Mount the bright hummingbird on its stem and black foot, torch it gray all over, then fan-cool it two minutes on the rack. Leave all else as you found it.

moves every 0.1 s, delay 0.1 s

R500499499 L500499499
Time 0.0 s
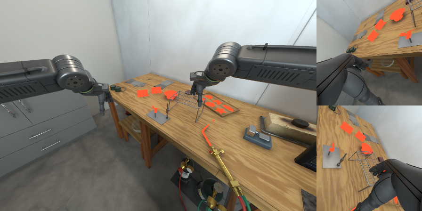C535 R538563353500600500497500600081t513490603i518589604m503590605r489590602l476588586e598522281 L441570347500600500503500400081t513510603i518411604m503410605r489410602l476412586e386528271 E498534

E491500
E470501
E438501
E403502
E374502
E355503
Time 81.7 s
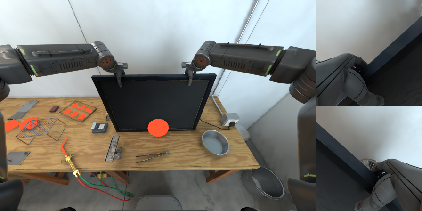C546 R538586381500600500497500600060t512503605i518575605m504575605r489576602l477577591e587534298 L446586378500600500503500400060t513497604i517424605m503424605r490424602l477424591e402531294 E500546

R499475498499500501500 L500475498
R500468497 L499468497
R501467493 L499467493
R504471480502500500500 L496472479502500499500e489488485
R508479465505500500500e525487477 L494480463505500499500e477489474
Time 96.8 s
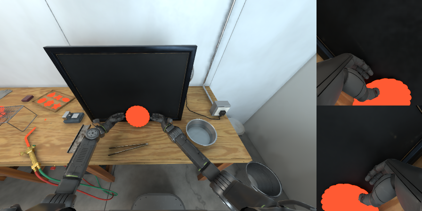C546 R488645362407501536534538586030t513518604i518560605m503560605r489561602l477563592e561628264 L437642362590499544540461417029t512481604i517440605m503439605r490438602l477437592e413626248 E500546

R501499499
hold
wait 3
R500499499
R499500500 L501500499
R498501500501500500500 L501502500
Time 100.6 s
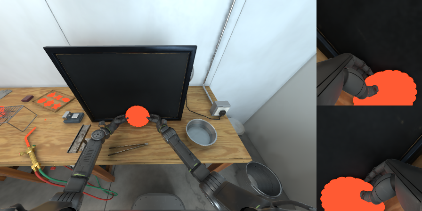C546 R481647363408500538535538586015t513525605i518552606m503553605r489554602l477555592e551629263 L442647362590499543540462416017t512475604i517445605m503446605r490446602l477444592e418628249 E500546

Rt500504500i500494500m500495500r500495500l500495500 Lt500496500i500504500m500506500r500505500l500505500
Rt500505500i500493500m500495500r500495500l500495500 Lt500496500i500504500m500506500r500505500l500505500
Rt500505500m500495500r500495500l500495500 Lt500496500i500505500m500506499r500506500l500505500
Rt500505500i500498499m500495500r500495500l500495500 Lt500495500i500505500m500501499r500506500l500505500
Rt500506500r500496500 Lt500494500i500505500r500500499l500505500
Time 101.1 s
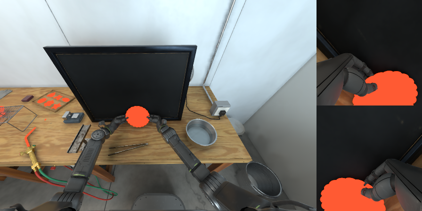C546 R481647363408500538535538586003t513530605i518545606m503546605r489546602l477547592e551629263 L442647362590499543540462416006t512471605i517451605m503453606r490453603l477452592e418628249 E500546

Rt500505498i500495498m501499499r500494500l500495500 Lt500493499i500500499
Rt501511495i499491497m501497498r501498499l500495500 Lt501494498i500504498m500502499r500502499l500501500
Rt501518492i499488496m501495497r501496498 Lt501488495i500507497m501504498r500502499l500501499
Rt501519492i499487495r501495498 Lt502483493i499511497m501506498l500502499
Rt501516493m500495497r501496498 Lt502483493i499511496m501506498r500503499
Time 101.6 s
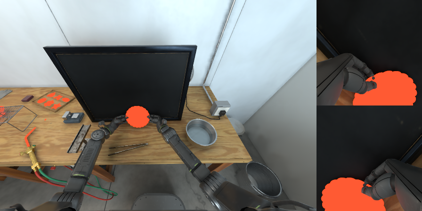C546 R481647363408500538535538586000t514534604i519545606m504544605r489543603l477541592e552629263 L442647362590499543540462416000t513465604i518452606m503453605r489454602l477456592e418628249 E500546

Li499512496
Ri496488495m500496498 Lt502487494i499512495m500507497
Rt499517493 Lr501504498
R499498499 L502498499l501500500
R499497498 L502497498
R499495496 L502495496
R500492493 L502492494
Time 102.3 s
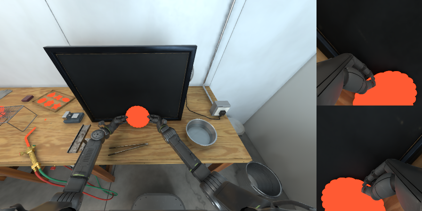C546 R481647363408500538535538586000t514534604i519544606m503543605r490543602l477540592e552629263 L442647362590499543540462416000t513464603i517453606m503454606r490455602l477457591e417628249 E500546

R500489491t500516494i497487495r500498499l502499499 L503489492
R500487490 L503487490r500502499
R500486489 L503487489
R500487489 L503487489
R500487489i501486494l500501500 L503486489
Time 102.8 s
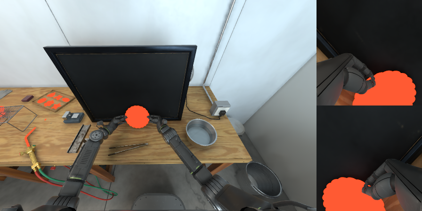C546 R481643360408500538535538586000t513534604i515545606m503543605r490543602l478539591e553630260 L442644359590499543540462416000t513463603i517453606m503454606r489455602l477457591e415628246 E500546

R500488491 L503488490t501488495l499500500
R499490492 L503490492
hold
L502496497
Rl499500500
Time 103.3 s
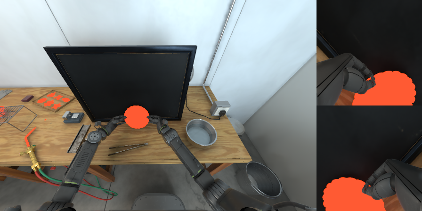C546 R481640357407500538535538586000t512534604i514544606m503543605r490543602l477540591e553631257 L442640356590499543540462416000t513463603i517453606m503454606r489455602l476457591e412627243 E500546

hold
hold
R503496496499500500500 L506496496499500499500
R507493492498500500500i502485494r500499499l500500501 L510493491498500500500
R513489487496500500500e518500493 L516489485496499500500
R518486482495500500500t501515494i500486495 L521485481495499500500
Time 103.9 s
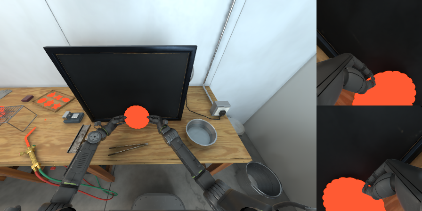C546 R482639356407500538535538586000t513534604i516544606m503543605r490543602l476540592e555631257 L443639355590499543539461417000t513463603i517453606m503454606r489455602l476457591e412627242 E500546

R522484480494500500500i496490496 L525483478493499500500
R524484479493499501500 L527482477493499500500
R526485481492499501500t499515494i497487495r500499500l501499499 L529484479492499500500
R527487482492499501500 L530486481492499500500m500507496l501500500
R530489485491500500500 L533489484492499500500
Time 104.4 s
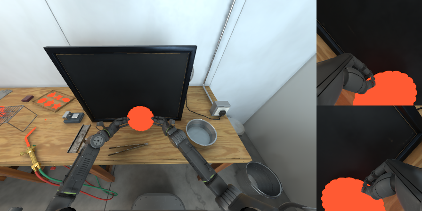C546 R490634350407503537534545582000t514534604i518545606m503543605r489544602l476540592e565631253 L451634348590503544540455421000t513463603i517453606m503454606r489454602l476457591e412627235 E500546

R532492486491500500500i499486494l502499500 L535491486491499499500
R533494488491500499500e535489496 L536493488491500499500
R534494489491500500500i501485494l503499500e536487497 L537494489491500499500
R534494489491500500500e536485497 L537494490491500500500e527508503
R534494489491500500500e534484496 L537494490491500500500t501489495l499500500e522506505
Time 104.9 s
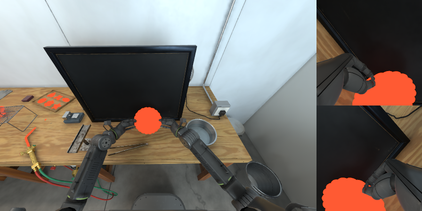C546 R502631345407508536534554577000t513534604i516544606m503543605r489544603l476540592e578628251 L463631343590507544540446427000t512463603i517453606m502455605r489454602l477457591e422631233 E500546

R529495491492500500500i496489496e529485497 L532494491492500500500e514503506
R523496493494501499500e523488497 L526495492493500499500e509502506
R514497495496501499500e514492499 L517497494t501489496l501500500e505501504
Rt498516494i496488495e507496499 Le503501503
L505498498
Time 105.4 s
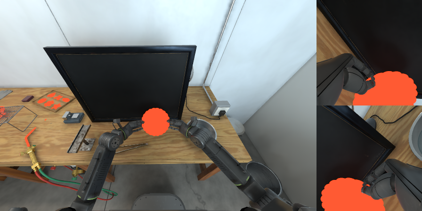C546 R513630342407512535534562571000t514533604i520544606m503543605r489544603l477539592e589622249 L474630340590512543540438432000t512464603i517454605m502454605r489454602l476457591e428633235 E500546

Ri498487495
Ri500485494
hold
hold
R499495499e497497500 L501494499e501495501
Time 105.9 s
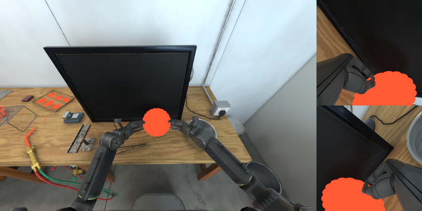C546 R514630341407512535535562570000t513534604i517545606m503543605r489544603l477539592e590622249 L475630340590512543540438433000t512463603i517453605m502454605r489454602l476457591e428633235 E500546

R499486499e497488500 L501486499l499500500e501487501
R498476499e498480500 L501476499e502479502
R498468499e498474502 L501468499e502474503
R498465499e498472502 L501465499e502472503
R499466500e498472501 L502466500e502471503
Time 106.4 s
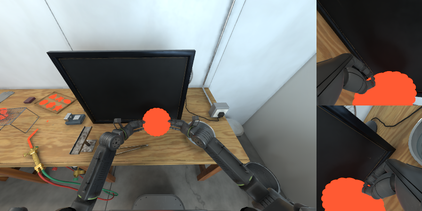C546 R514629341407512535535562570000t513534604i517545606m503543605r489544603l477539592e590623249 L475629340590512543540438433000t512464603i517453605m502455605r489454602l475457591e428634235 E500546

R499470500e498472500 L502470500e502471501
R499478500e497474499 L502477500e502473499
L501487499e501482499
Le501491499
R498498499 Lt500490496m502508495
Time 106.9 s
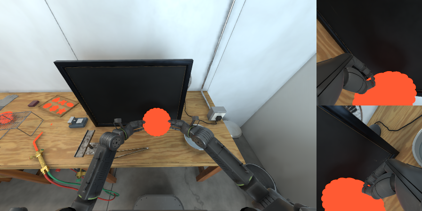C546 R514630341407512535535562570000t513534604i517545606m503543605r489544603l477539592e590622249 L475629340590512543540438433000t512464603i517453605m502455605r489454602l475457591e428633235 E500546

hold
hold
B500498500
B501493500
L502498499 B502485500
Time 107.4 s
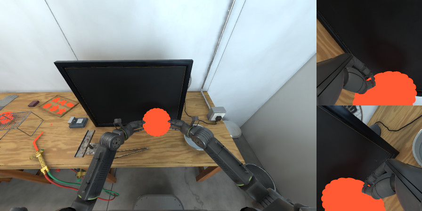C546 R514630341407512535535562570000t513534604i517545606m503543605r489544603l477539592e590622249 L475630340590511543540437433000t512464603i517454605m505454605r489454602l475457591e428633235 E500546

B504476500
R502500500500500501500 B505467501
Rt499515494r500500501l502499499 B507458501
B508451501
B508445500
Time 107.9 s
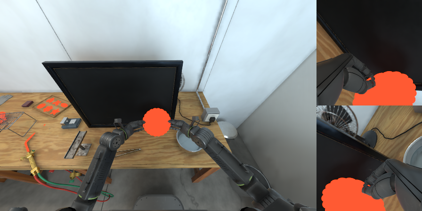C546 R514630341407512535534562570000t513534604i517545606m503543605r489544603l477539592e588622249 L475630340590511543540437433000t512464603i517453605m505454605r489454602l475457591e426633235 E500546

Rr501495498l501500500 B509441500
B510437501
B511433501
B510431501
B510430501
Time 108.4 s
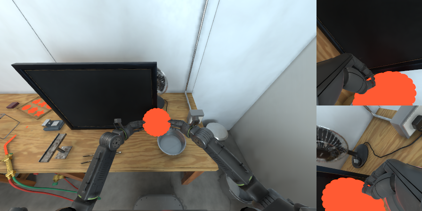C546 R514630341407512535534562570000t513534604i517545606m503543605r489543603l477539592e587622249 L475630340590511543540437433000t512464603i517453605m505454605r489454602l475457591e424633234 E500546

B511431501
B511433500
B510436500
B509440501
B509444501
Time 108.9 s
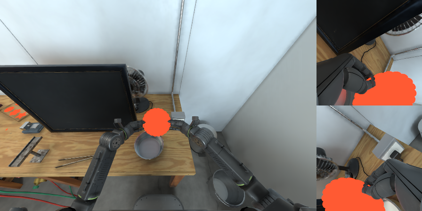C546 R513630341407511535534562570000t513534604i517545606m503543605r489543603l477539592e589621249 L475629340590512543540438433000t512464603i517453605m505454605r489454602l475457591e427633235 E500546

B508450501
B506457500
Lr500502500l501501500 B505466500
B504474500
B503482501
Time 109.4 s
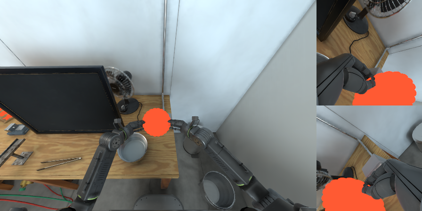C546 R513630341407511535534562571000t513534604i517545606m503543605r489543603l477539592e587622249 L474629340590512543540438433000t512464603i517453605m505455605r489454602l476457591e425632234 E500546

B501491500
Lr501503499
hold
hold
hold
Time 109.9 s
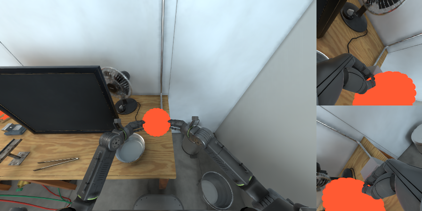C546 R514630341407512535534562571000t513534604i517545606m503543605r489542603l477539592e590622249 L475629340590512543540438433000t512464603i517453605m505455605r489455603l476457591e428633235 E500546

hold
R501501504498501500500 L506500504498499501500
R502503508496502500500 L508502509496499501500
R505505516492502499500 L511505517492500500500e504500528
R508507522489502499500 L514508524489501500500e499497539
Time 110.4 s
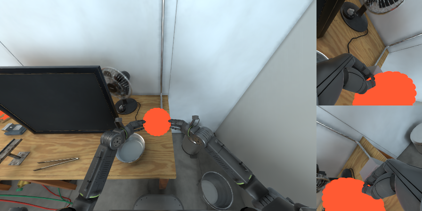C546 R514630343407512535534564569000t513534604i517545606m503543605r489542603l477539592e590621250 L476630341589513543541436435000t512464603i517453605m505454605r490455603l476457591e428633236 E500546

R511509526486502499500 L516510529486502500500e500495546
R511510528485502500500 L517510531485502500500e505494548
R511510528485503500500 L517510530485502500500e504491548
R511510527485503499500t499514494r500498499 L516510529485501499500e501488548
R509511526484502499500 L514511527484501500500
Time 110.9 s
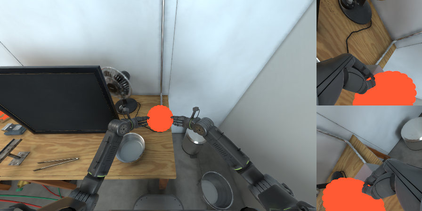C546 R519634352408519534536575556000t513534604i517545606m503543605r489542603l477540592e590618259 L481634352591520538539426446000t513463603i517453606m505454605r490455603l476457591e428631251 E500546

R506512525483501499500 L512513526483500500500
R504514524482501499500 L509514524482500500500e506485542
R503514523482500500500 L508515522481499500500e502482541
R502515522481500500500 L507515521481499500500t501490496m499508496r500503498e503480540
R502514522481500500500 L507515521481499500500e504478540
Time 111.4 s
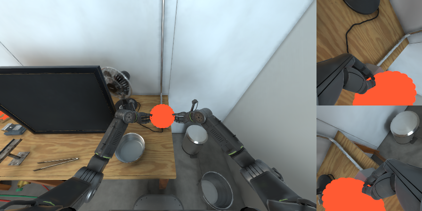C546 R523640362408527530537585537000t513534604i517545606m503543605r489543603l476540592e587615270 L484640361591527532538415464000t513463603i517453606m504454605r490455603l476457591e429626267 E500546

R502515521481500499500 L506515521481499500500e505476541
R501515520482500499500 L506515520482500500500m501506497e505473541
R500518517483500499500 L505518517483500500500e504474537
R500520514485501499500 L504520513485500500500e505476532
R498521508488501499500 L503520508488499501500e505481524
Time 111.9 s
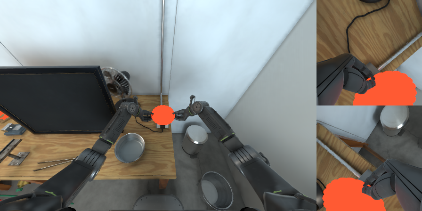C546 R524647369408533522537591516000t513534604i517545606m503543605r489542603l477539592e580611282 L486647369591533525537408485000t513463603i517453606m504454605r489455602l476457591e430617281 E500546

R498518504491501499500 L502518503491499501500e504486517
R497512500 L502512500
R497507499 L502507499
R497502499499500500500
hold
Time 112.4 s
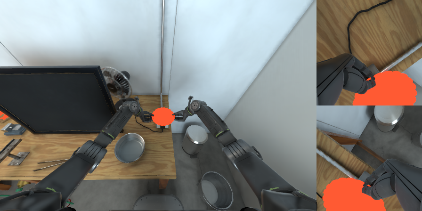C546 R525653371409536519538592507000t513534604i517545606m503543605r489542603l477539592e575609287 L486653370591536522538408494000t513464603i517453606m504454605r489455602l476457591e430613287 E500546

hold
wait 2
R497500498 L502499499
R495501498501500499500 L502501499
R494502498 L502502499m500507496r501502499l499501500
R494503499 L502503499
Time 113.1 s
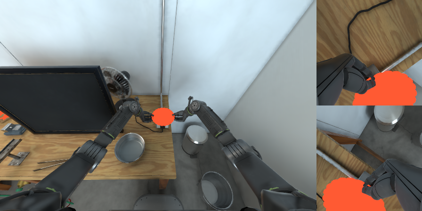C546 R524654371408536519538592507000t513534604i517545606m503543605r489542603l477539592e574609287 L486654371591536522538408495000t513463603i517453606m504454605r489455602l476457591e430612287 E500546

R495503499 L503503499
R500498499500500500500 L500498499
hold
hold
hold
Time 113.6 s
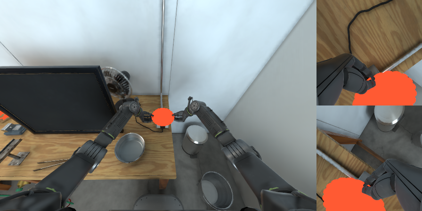C546 R524654371408536519537592507000t513534604i517544606m503543605r489542603l477539592e574609287 L485654371591536522538408494000t512464603i517453606m503455605r490455602l475458592e431613287 E500546

hold
Lm500506497r500502499l501502500
hold
R500501498 L500501498
R500502498t499514495m500497499r500499500l499500500 L500502498
R500503498 L500503498
R499503499 L500503499
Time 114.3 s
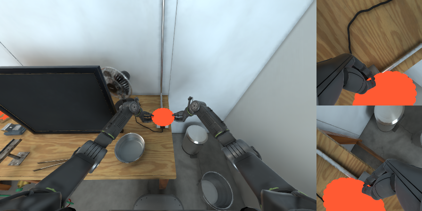C546 R524654371408536519537592507000t513533604i517544606m503543605r489542603l476539591e574609287 L485654370591536522538408494000t512464603i517453606m502455605r489455602l475459592e430613287 E500546

R499503499 L501503499
R500504499 L501504499
R500499499500500500500 L500499499500500500500
L501499499
Rl501500500
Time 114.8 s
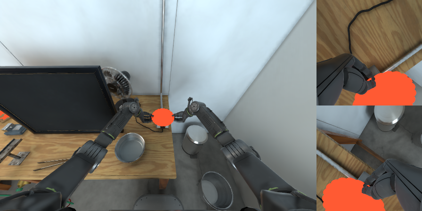C546 R524655371408535519537593507000t513533605i517544606m503543605r489542603l476540592e574609287 L485655371591536522538408494000t512465603i517454605m502456605r490456602l476460592e431613287 E500546

Lt500489496m501504498r500500501l501499500
hold
hold
R500500499 Lr500503499l499501500
R500501499 L502500499
R500503499
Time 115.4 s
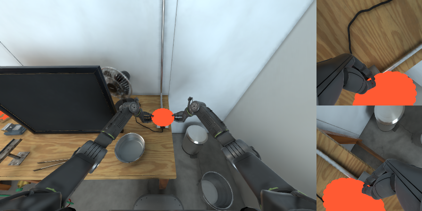C546 R524655371408535518537593507000t513533605i517544606m503543605r489542603l477540592e574609287 L485655371591536522538408494000t512465603i517454605m503455605r489456602l475459592e431613287 E500546

hold
Rl499500500
hold
hold
Rl501499500
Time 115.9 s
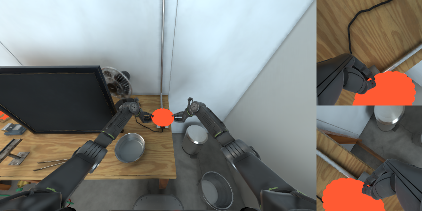C546 R524656371408535519537593507000t513533605i517544606m503543605r489542603l476540592e574609287 L485655371591536522538408494000t512465603i517454605m503455605r489456602l475459592e431613287 E500546

hold
hold
hold
hold
hold
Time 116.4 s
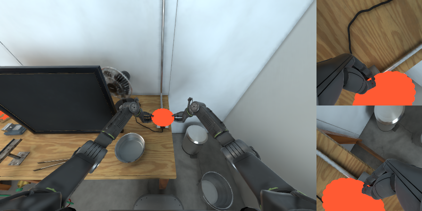C546 R524656371408535518537593507000t513533605i517544606m503543605r489542603l477539592e574609287 L485655371591536522538408494000t512465603i517454605m503455605r489456602l475459592e431613287 E500546

hold
L500499499
Rt500515494l499500500
hold
hold
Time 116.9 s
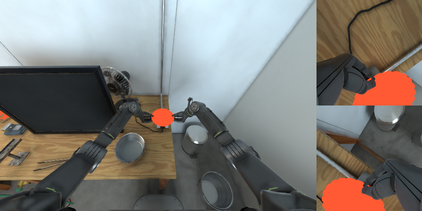C546 R524656371408535518537593507000t513533605i517544606m503543605r489542603l476539592e574609287 L485655371591536522538408494000t512465603i517454605m503455605r489456602l475459592e431613287 E500546

hold
hold
hold
hold
Rt500511496i500490496m501498499 Lt500492497i500508497m500503498r500501500
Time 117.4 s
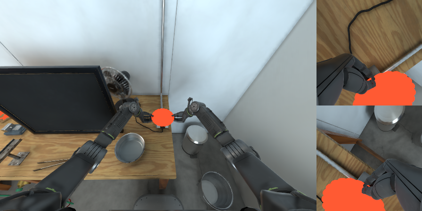C546 R524656371408535518537593507000t513533605i517544606m503543605r489542603l476540592e574609287 L485655370591536522538408494000t512465603i517454605m503455605r489456602l475459592e431613287 E500546

Rt500503499i500497499m500499500 Lt500498499i500502499m500501499
Rt500499500i500501500m500501500r500501500l500501500 Lt500501500i500499500m500499500r500499500l500499500
Rt500498500i499501500m500501500r500502500l499502500 Lt500501500i500499500m500499500r500498500l499498500
Rt500498500i499502500m500502500r500503500l500502500 Lt500502500i500498500m500498500r500497500l500498500
Rt500498500i500502500m500503500r500503500l500503500 Lt500502500i500498500m500497500r500497500l500497500
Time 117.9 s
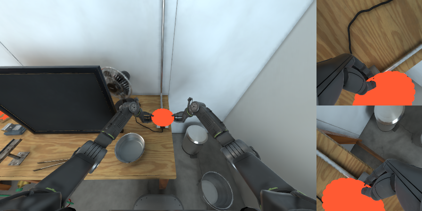C546 R524656371408536518537593507002t513531605i517546606m503544606r489543603l476541592e574609287 L485655370591536522538408494001t512466604i517452606m503454605r489455603l475458592e431613287 E500546

Rt500494500i500508500m500507500r500507500l500508500 Lt500507500i500494500m500493500r500493500l501492500
Rt500490500i500512499m500512500r501510499l500515500 Lt500513501i500490500m500488500r501491499l502477500
Rt500489500i501512499m500512500r501514500l500517500 Li501491500r500488500l502486500
Rt500494500i501507500r500510499l501512500 Lm501494500r500492500l501491500
Ri501502500l501507500 Ll501498500
